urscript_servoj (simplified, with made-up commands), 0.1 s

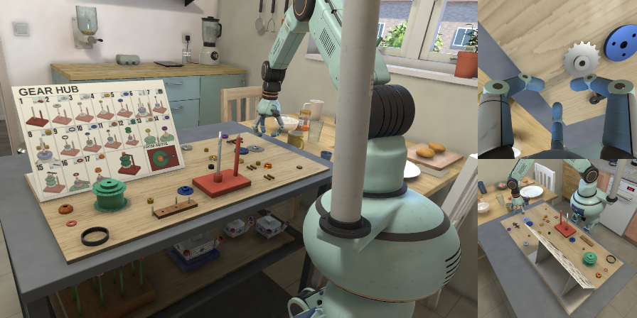R joints 28 40 89 6 43 -58, 473 -266 59, 1 0 -100, 90 44 0, 44, tips 0 -30 133, 26 15 133, -26 15 133. Torso joints 264. Base. Camera -295 715 466, 62 -68 -39, -71 -70 8
servoj([0.4925, 0.6913, 1.5608, 0.1025, 0.7531, -1.0157])
rq_move(176)
set_thumb([0.000, -0.030, 0.133])
set_index([0.026, 0.015, 0.133])
set_middle([-0.026, 0.015, 0.133])
set_torso([0.264])
set_base([0.000, 0.000, 0.0000])

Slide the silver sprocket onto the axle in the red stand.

servoj([0.4897, 0.6883, 1.5664, 0.1024, 0.7502, -1.0350])
set_index([0.026, 0.015, 0.132])
set_middle([-0.026, 0.015, 0.132])
